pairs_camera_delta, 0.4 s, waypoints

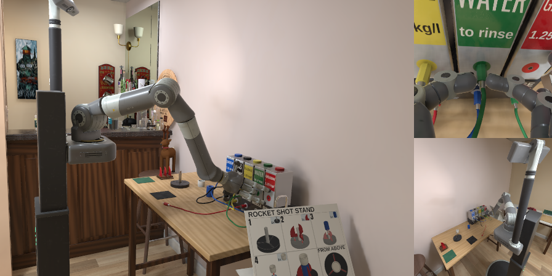R 221 258 1552, 80 40 44, 44 9 -89, 11, tips 0 -20 159, 30 94 177, 0 14 162, -30 94 177. Base. Camera 622, 5 -99 -15

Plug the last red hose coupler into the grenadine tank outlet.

position x=-78 y=-45 z=+5 rotation rx=-6.2 ry=-14.4 rz=+0.8 grip=+31 thumb thumb_x=+0 thumb_y=-13 thumb_z=+0 index index_x=+0 index_y=+23 index_z=-14 middle middle_x=+0 middle_y=+18 middle_z=-1 ring ring_x=+0 ring_y=+25 ring_z=-15 | base forward=+0 left=+0 turn_left=+0.0
